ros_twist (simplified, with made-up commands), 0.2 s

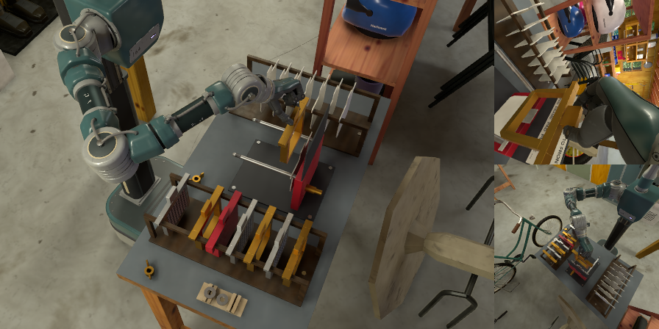R 585 15 1132, 56 9 -82, -12 99 3, 21, tips 16 21 124, 16 70 125, 6 45 63, -10 42 56, -22 41 51. Base. Camera 878 -735 2048, -28 49 -82, 86 50 0

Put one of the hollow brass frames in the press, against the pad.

twist: {linear: {x: 0.017, y: 0.030, z: -0.055}, angular: {x: 0.00, y: 0.00, z: 0.00}}
gripper: {position: 0.006}
thumb: {thumb_x: 0.000, thumb_y: 0.000, thumb_z: 0.000}
index: {index_x: 0.000, index_y: 0.000, index_z: 0.000}
middle: {middle_x: 0.000, middle_y: 0.000, middle_z: 0.000}
ring: {ring_x: 0.000, ring_y: 0.000, ring_z: 0.000}
little: {little_x: 0.000, little_y: 0.000, little_z: 0.000}
cmd_vel: {linear: {x: 0.000, y: 0.000}, angular: {z: 0.00}}
